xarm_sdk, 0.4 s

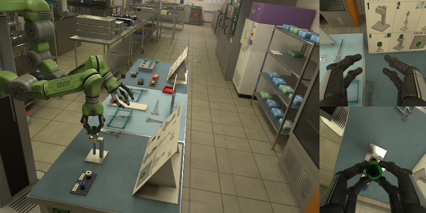R 593 22 160, 1 0 -100, 71 71 0, 21, tips 19 -15 145, 18 21 146, -18 3 145, -18 -4 145. L 628 250 230, 67 17 -73, 25 -97 -1, 52, tips 18 34 146, 18 -34 147, -18 -33 147, -18 34 147. Base. Camera 1236 -705 792, -36 82 -45, 89 45 10
right.set_servo_cartesian([592.6, 21.9, 160.5, 179.8, 0.4, 134.8])
right.set_gripper_position(139)
right.move_thumb(18.8, -15.3, 145.4)
right.move_index(18.4, 21.2, 146.3)
right.move_middle(-18.4, 3.5, 144.8)
right.move_ring(-18.4, -3.6, 144.7)
left.set_servo_cartesian([627.5, 249.8, 229.7, -179.5, -43.5, 13.9])
left.set_gripper_position(349)
left.move_thumb(18.4, 33.9, 146.5)
left.move_index(18.4, -33.9, 146.5)
left.move_middle(-18.4, -33.5, 146.6)
left.move_ring(-18.4, 33.6, 146.7)
base.move(0.0, 0.0, 0.0)

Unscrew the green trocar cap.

right.set_servo_cartesian([590.5, 25.2, 159.8, 180.2, 0.3, 187.4])
right.set_gripper_position(38)
right.move_thumb(18.5, -6.1, 141.7)
right.move_index(18.4, 4.5, 140.8)
right.move_middle(-18.4, -8.4, 138.7)
right.move_ring(-18.4, 8.8, 138.6)
left.set_servo_cartesian([627.1, 250.6, 229.8, -179.7, -43.5, 14.0])
left.set_gripper_position(348)
left.move_thumb(18.4, 33.3, 146.3)
left.move_index(18.4, -33.7, 146.7)
left.move_middle(-18.4, -33.8, 146.7)
left.move_ring(-18.4, 33.9, 146.7)
base.move(0.1, 0.0, 0.0)
